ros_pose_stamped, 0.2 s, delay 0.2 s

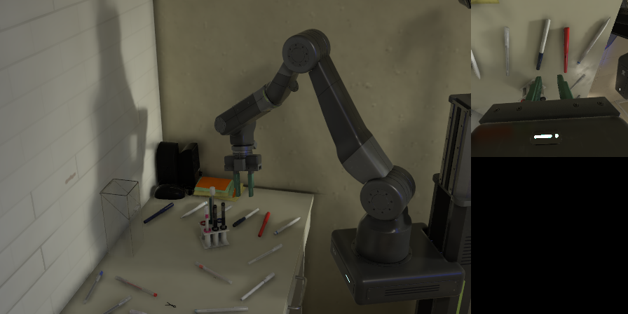R 402 -302 110, 0 31 -95, -90 41 14, 31. Base. Camera 630 1256 977, -12 -90 -43, -99 13 -1
pose: {position: {x: 0.4021, y: -0.3023, z: 0.1099}, orientation: {x: -0.525, y: 0.836, z: 0.134, w: 0.085}}
gripper: {position: 0.0313}
base: {forward: 0.0000, left: 0.0000, turn_left: 0.000}

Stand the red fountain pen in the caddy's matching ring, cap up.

pose: {position: {x: 0.3303, y: -0.3110, z: 0.0715}, orientation: {x: -0.537, y: 0.807, z: 0.142, w: 0.201}}
base: {forward: 0.0000, left: 0.0002, turn_left: 0.000}
